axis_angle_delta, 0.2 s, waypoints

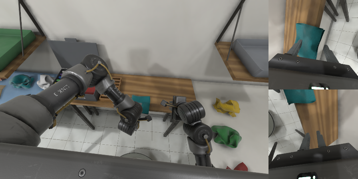R 447 -170 98, 56 9 -82, 83 0 56, 24. L 442 6 4, 70 -23 -68, -70 0 -72, 74. Base. Head 6 54. Camera 122 7 679, 58 6 -81, 10 -99 0

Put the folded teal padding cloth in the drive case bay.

right position: 0.0 0.0 0.0
left position: 1.6 0.0 0.0; rotation: 0.38 0.78 -0.50 0.3
base: 0.0 0.0 0.0
head: 0.1 -0.2
